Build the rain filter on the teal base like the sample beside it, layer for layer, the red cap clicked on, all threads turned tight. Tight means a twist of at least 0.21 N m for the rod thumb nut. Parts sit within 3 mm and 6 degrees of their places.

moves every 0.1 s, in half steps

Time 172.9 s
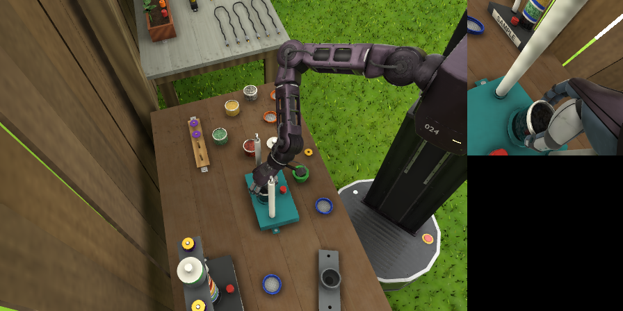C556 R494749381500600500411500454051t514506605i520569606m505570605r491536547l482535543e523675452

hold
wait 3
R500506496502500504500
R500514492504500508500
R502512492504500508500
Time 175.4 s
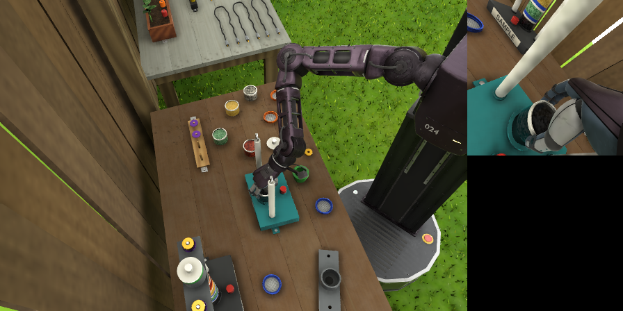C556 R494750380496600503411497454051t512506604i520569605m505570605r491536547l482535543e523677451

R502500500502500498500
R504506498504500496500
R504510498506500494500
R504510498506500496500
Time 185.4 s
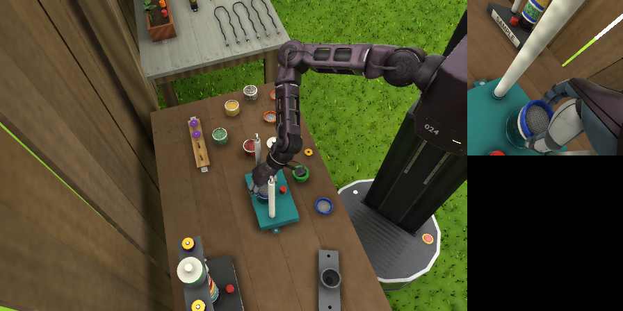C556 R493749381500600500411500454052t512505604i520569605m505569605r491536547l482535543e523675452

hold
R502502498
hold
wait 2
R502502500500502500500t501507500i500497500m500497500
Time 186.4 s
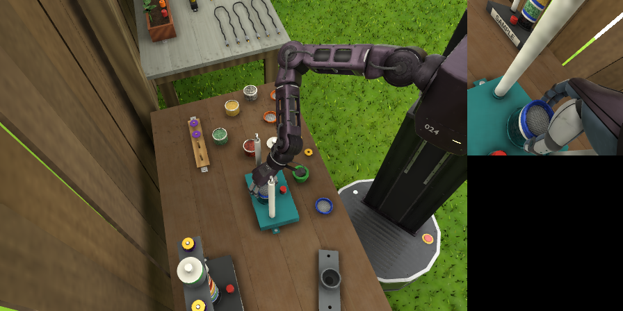C556 R494750381500600500411500455057t512501604i520571605m505571605r491536547l482535543e523676452

R506466500t500493500m500511500r500498505l500499503
R522458502t500497500m500507500r500499504
R540460506500502500500t500501500r500498504l501499504
R560472515500504500500r500500504l500500503
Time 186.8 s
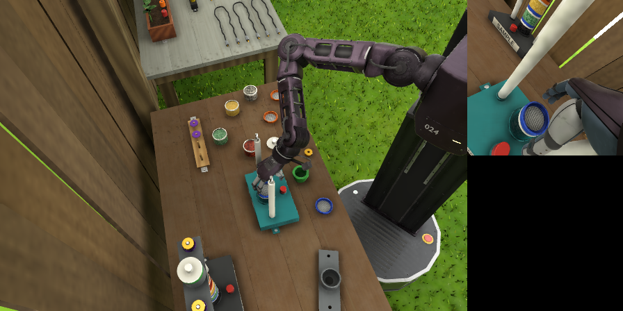C556 R498742382500600500410500455073t512496604i520582605m505582605r491534551l482534546e524672455

R572488531500506500500r500500504
R567500557500508500500
R547508580500510500500l501500501
R521514596500510498500r500500501
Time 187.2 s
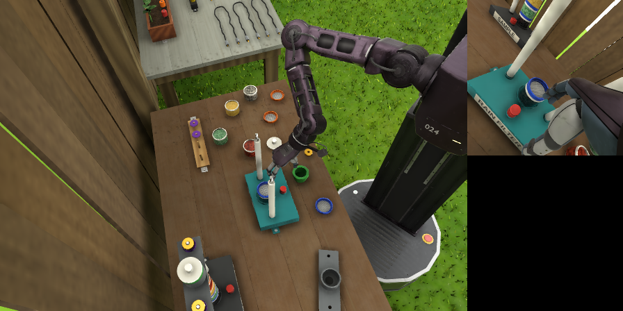C556 R511742396499600499408499461072t512497604i520582605m505582605r491534555l482534549e527664461

R501518604500508498500
R479518606502508500500l500499501
R459518600502510500500
R437518589500512500500
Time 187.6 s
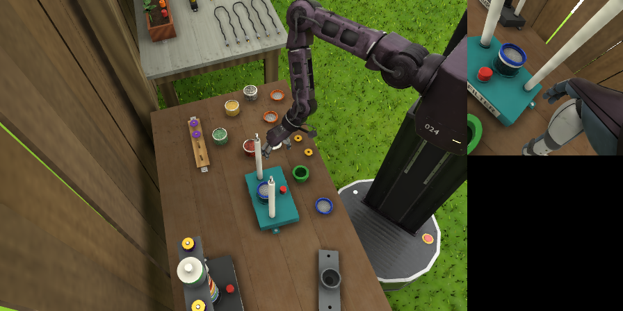C556 R507745415500600500406500467072t512497604i520582605m505582605r491534556l482533550e531650466

R423516577500512500500
R411514563502510500500
R400512553502510500500
R398510547500512500500
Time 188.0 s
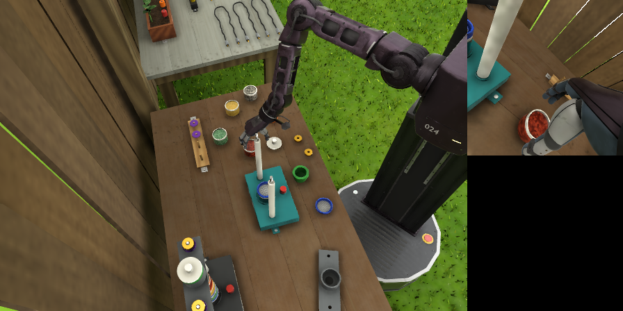C556 R485749431500600500403500475072t512497604i520582605m505582605r491534556l482533550e531649466

R398506547500512500500
R400506551500510502500
R404506553502510502500
R422508547502510502500
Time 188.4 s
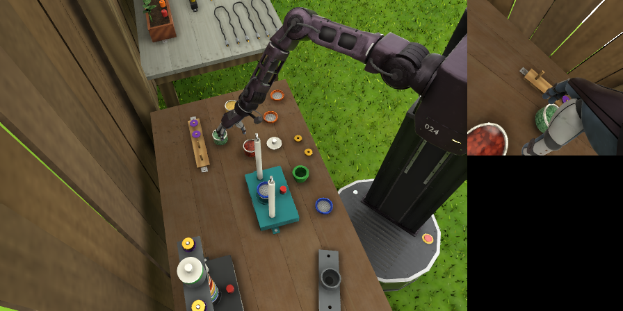C556 R465751442501600500401500483072t512497604i520582605m505582605r491534556l482533550e529655464

R442508539502508502500
R450506534502506502500
R458510528500506500500
R466516522
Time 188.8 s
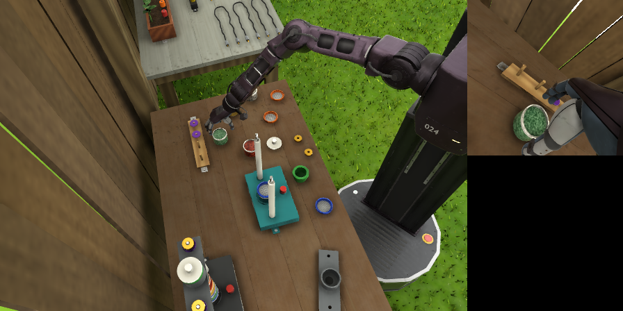C556 R456752449500600500401500487072t512497604i520582605m505582605r491534556l482533550e528664462

R480518514
hold
hold
hold
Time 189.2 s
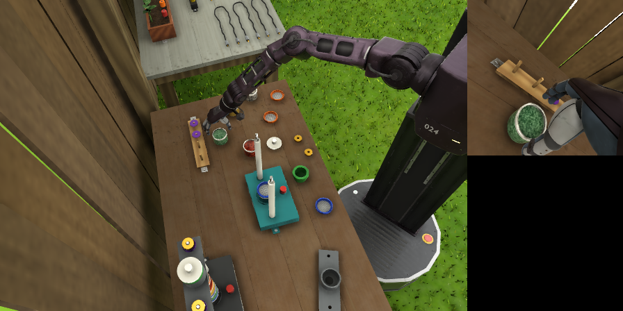C556 R453755451500600500401500487072t512497604i520582605m505582605r491534556l482533550e527669461

R502498496
hold
hold
R504518496
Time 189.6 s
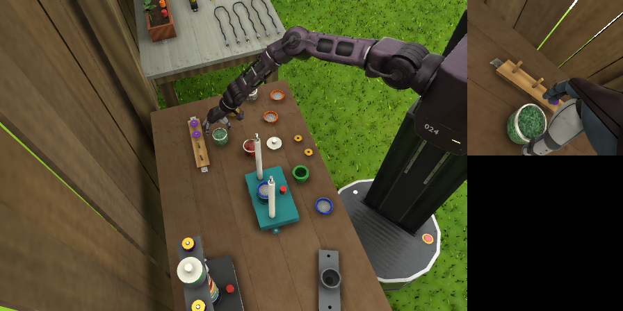C556 R452755451500600500401500487072t512497604i520582605m505582605r491534556l482533550e527669461

R502536496
R502538496
R502524496
R504512496
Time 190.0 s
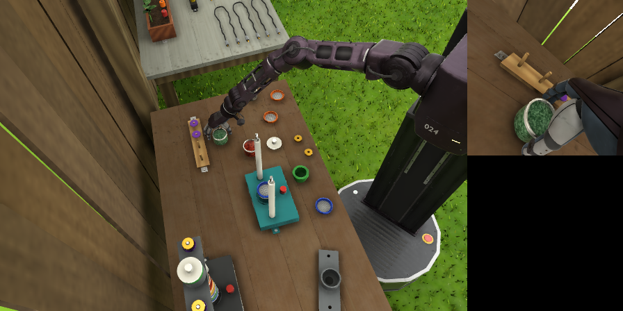C556 R452762450500600500401500487072t512497604i520582605m505582605r491534556l482533550e528676459

R502504498
hold
hold
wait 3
R504496496
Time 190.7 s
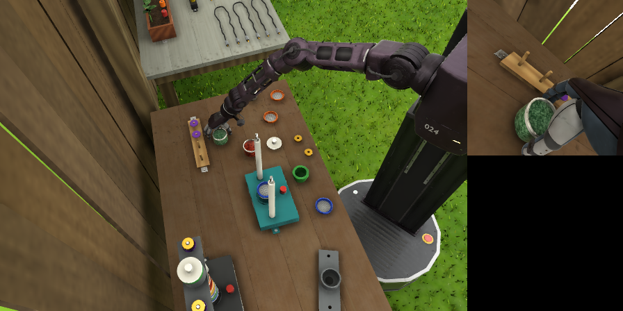C556 R452763450500600500401500487072t512497604i520582605m505582605r491534556l482533550e528678458

hold
hold
R504498496
hold
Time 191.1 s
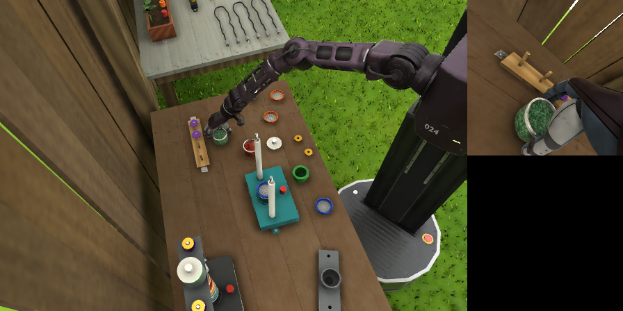C556 R453762450500600500401500487072t512497604i520582605m505582605r491534556l482533550e528677458

Rt500506500i500495500m500495500
hold
Rt500505500m500495500
Rt500505500i500496500m500495500
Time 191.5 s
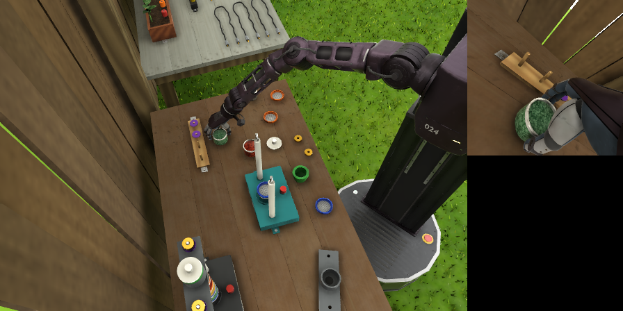C556 R453762450500600500401500487062t512502604i520577605m505577605r491534556l482533550e528677458

Rt500505500i500496500m500495500
Rt500505500i500495500m500495500
Rt500505500i500495500m500495500
Rt500499500i500495500m500500499
Rt500503500i499499500m500499500
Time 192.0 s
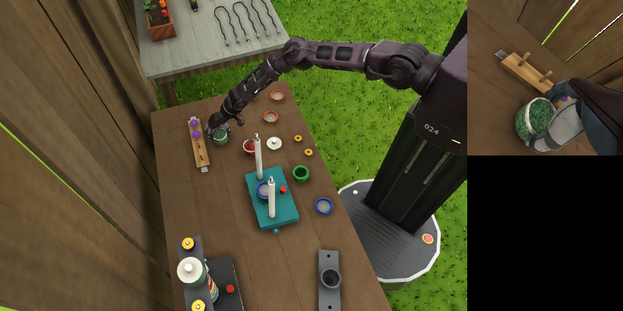C556 R453762450500600500401500487054t512505604i520572605m505572605r491534556l482533550e528677458

Rt501509500i499498500m500497499r500500499l501500499
Rt501514500i499496500m500494500r500500497l501500498
Rt501514499m500494499
R504496496i500494500m500493499l501500498
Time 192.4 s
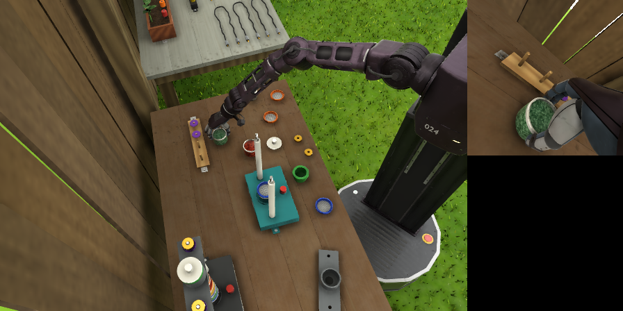C556 R453762450500600500401500487052t513507605i520572605m505572605r491534553l482533548e528677458

R504482494r500500498l501500498
R508464492t500512499r500500498
R524452482502498502500r500500498l500500498
R542450470500496500500
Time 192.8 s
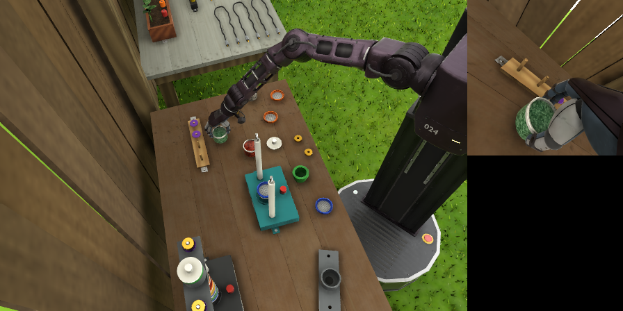C556 R454757449500600501401500487052t513507604i520572605m505572605r492534551l483533546e527669461

R554454460498494500500r500500498l500500498
R560462455498492500500
R562466453500492500500
R570468449500490500500r500501498l500501499
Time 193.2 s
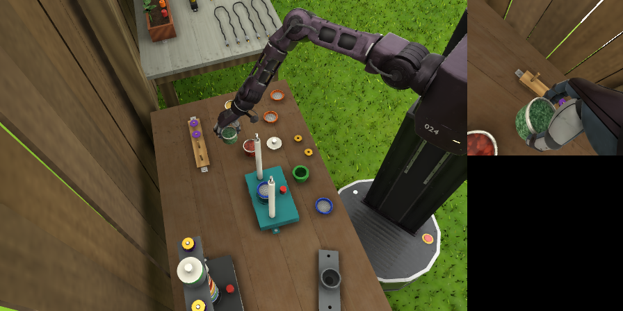C556 R465748440500600500402500482052t513507604i520572605m505572605r492533550l482533544e528654464

R584468445500488500500
R594474443498488498500
R600482443498488498500
R600492445500488498500
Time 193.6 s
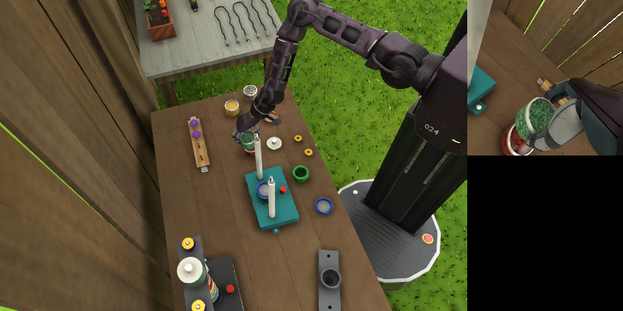C556 R481744430500600500403500474052t513507604i520572605m505572605r492534548l482534544e532646467

R598498447500488500500
R595502439500488500500
R587500431500488498500
R571494417500488498500
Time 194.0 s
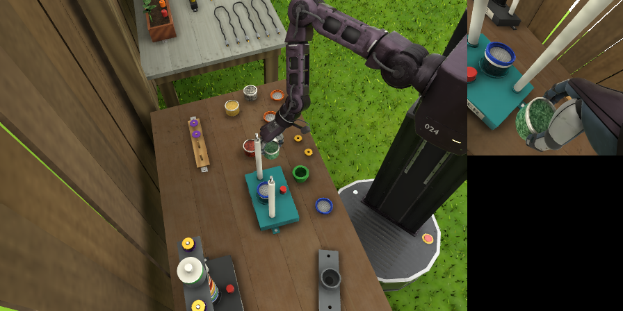C556 R501743418499600500406499466052t513507604i520572605m505572605r492534548l482534544e531647467

R549484406500490500500
R529476398500490500500
R511470394500490498500
R487468402500492498500
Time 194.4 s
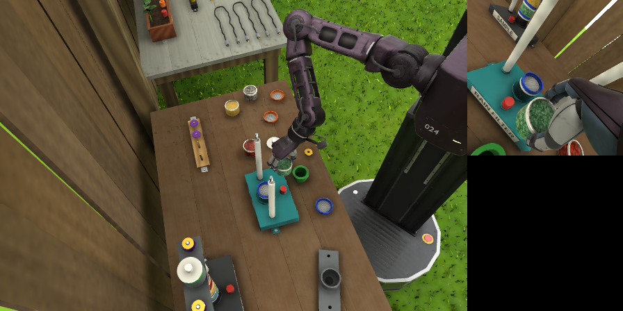C556 R510739396500600500409500458052t513507604i520572605m505572605r492534548l482534544e528659463

R465470414500492500500
R445478438
R432490461498498500500
R440504479
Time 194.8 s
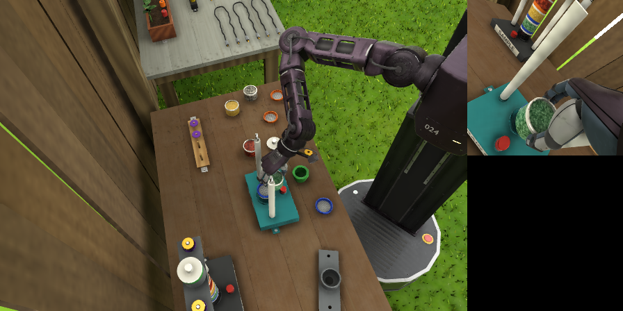C556 R500734382500600500411500455052t513507604i520572605m505572605r492534548l482534544e524668457

R462516492
R484514498
hold
hold
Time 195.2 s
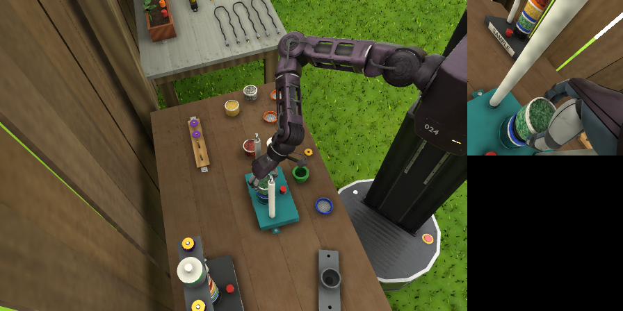C556 R494737381500600500411500455052t513507604i520572605m505572605r492534548l482534544e524670455

hold
hold
R500500500
hold
R500500500
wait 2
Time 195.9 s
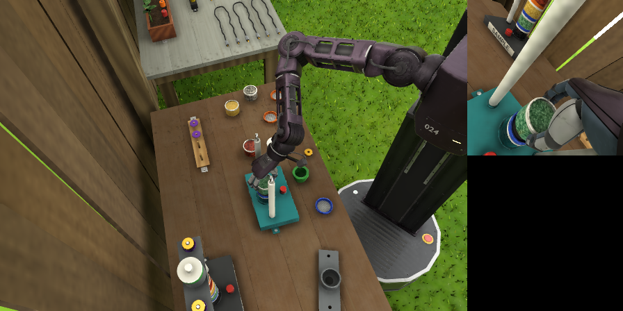C556 R494737381500600500411500455052t513507604i520572605m505572605r492534548l482534544e524670455

R504508500
R504516500
R504520500
R502518500
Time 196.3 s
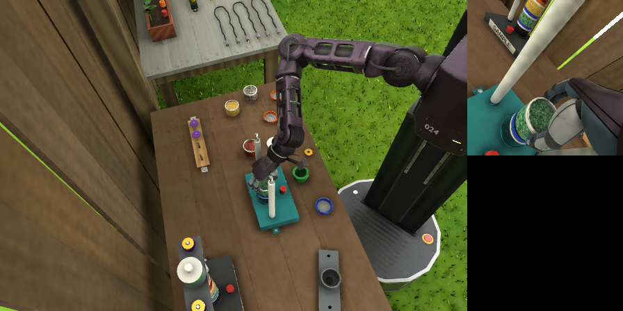C556 R494741381500600500411500455052t513507604i520572605m505572605r492534548l482534544e524672455

R502512500
hold
R502500498
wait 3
Rt499506500i500497500m500496500
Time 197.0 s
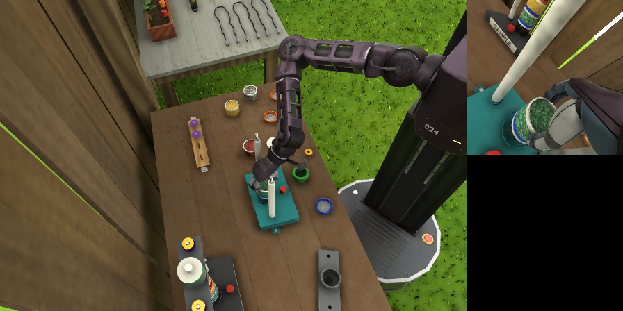C556 R494742381500600500411500455052t513507604i520572605m505572605r492534548l482534544e524673455

Rt500499500i500499500m500499500
Rt500498500i500502500m500502500
R502496500t500496500i500505500m500504500
R502482500t500491500i500510500m500510500r500500502l500500501
R506466498500498502500i500508500m500508500r500500503l500499503
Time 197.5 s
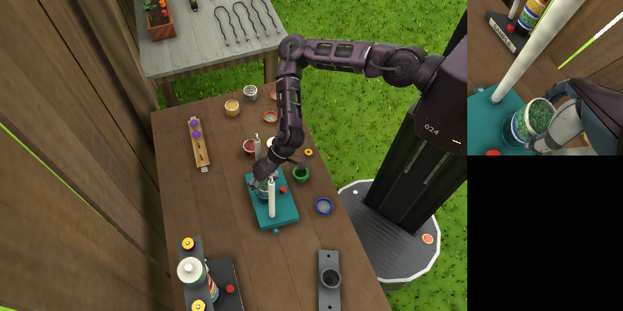C556 R495741381500600500411500455059t512504605i520575606m505575605r492534548l482534544e524672455

R522458496500494500500
R540456496500490500500t500499500r500501504l500499505
R566468493500484500500r500500503
R586486489500478500500r500500503
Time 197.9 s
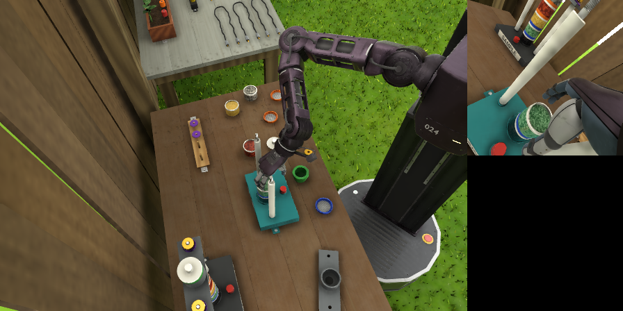C556 R502732381499600499414499449072t512497604i520582606m505582605r492535553l482533549e524667457

R582514483502476500500
R566540477500480500500r500500501
R558566473500484498500r500500501e498552476
R558582471500484498500
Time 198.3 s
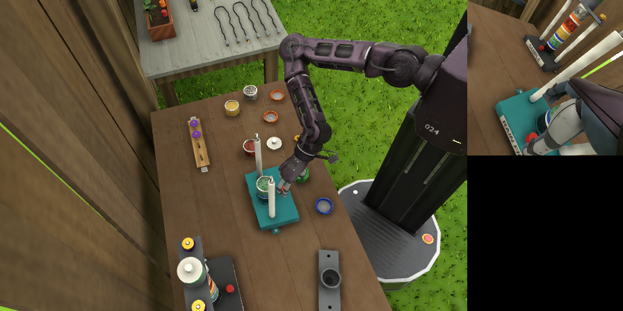C556 R517740377500600500423500436072t512497604i520582606m505582605r492534555l482533550e524674455

R570580477500486500500r500499501
R584568485500488500500
R592554491500488500500
R590546491500490500500
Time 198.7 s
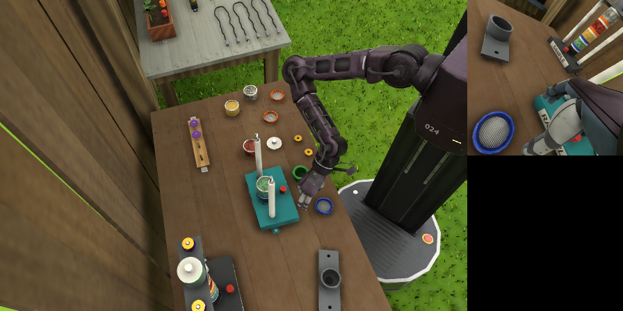C556 R534755373500600500429500429072t512497604i520582606m505582605r492533556l482533550e528689450

R564540493500494500500
R536532496500496500500
R514520498
hold
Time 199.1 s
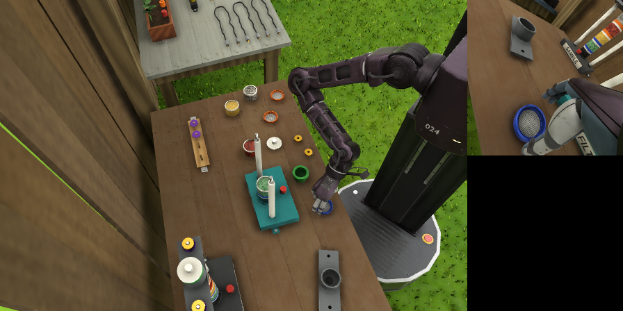C556 R543762372500600500432500427072t512497604i520582606m505582605r492533556l482533550e531696448

hold
hold
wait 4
R500514498
R502526498
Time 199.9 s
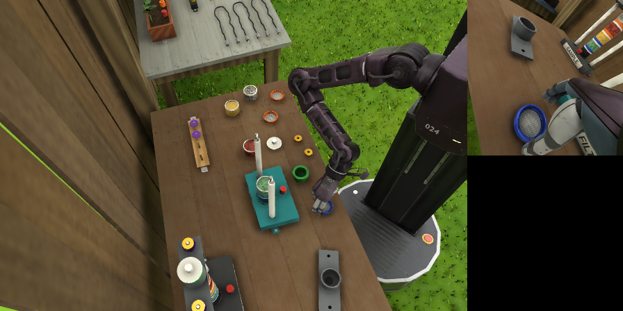C556 R543763372500600500432500427072t512497604i520582606m505582605r492533556l482533550e532697448

R502528498
R502520498
R502512498
R502508498
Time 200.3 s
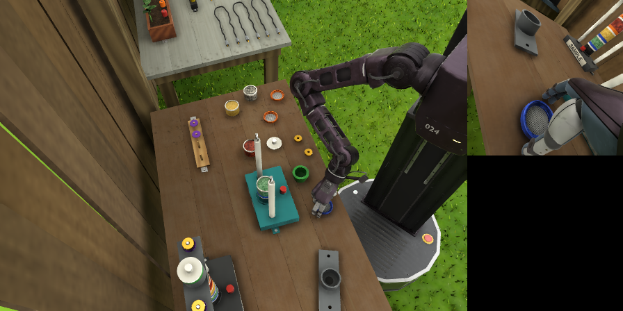C556 R543767372500600500432500427072t512497604i520582606m505582605r492533556l482533550e533699447

hold
hold
hold
Rt501505500i499496500m500495500
hold
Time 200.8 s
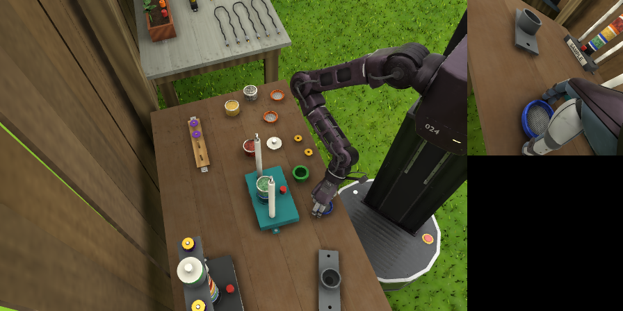C556 R543768372500600500432500427067t512499605i520580606m505579605r492533556l482533550e533699447

Ri500496500m500495500
Rt500504500i500496500m500495500
Rt500505500i500496500m500495500
Ri500496500m500495500
